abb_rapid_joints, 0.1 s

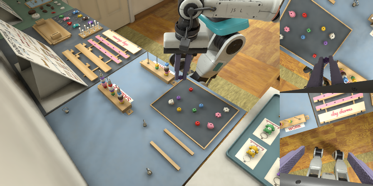R joints 105 0 -78 88 104 -102 90, 367 68 262, 0 0 -100, 0 -100 0, 128. L joints 53 78 -53 106 83 -93 93, 402 428 88, 1 0 -100, 92 -39 1, 16. Torso joints 346. Base. Camera 649 843 565, -13 -63 -77, -95 30 -8
T_ROB_R: MoveAbsJ [104.7,0.4,-78.2,87.8,104.4,-102.1,90.5], vmax, fine, tool0;
T_ROB_R: g_MoveTo 128.0;
T_ROB_L: MoveAbsJ [53.3,77.8,-52.7,106.3,83.3,-92.9,93.0], vmax, fine, tool0;
T_ROB_L: g_MoveTo 16.3;
Set_torso [345.9];
Set_base [0.0,0.0,0.0];

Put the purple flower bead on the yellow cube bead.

T_ROB_R: MoveAbsJ [104.7,0.4,-78.2,87.8,104.5,-102.1,90.4], vmax, fine, tool0;
T_ROB_L: MoveAbsJ [61.3,69.7,-54.5,107.2,83.3,-100.5,97.1], vmax, fine, tool0;
T_ROB_L: g_MoveTo 10.5;
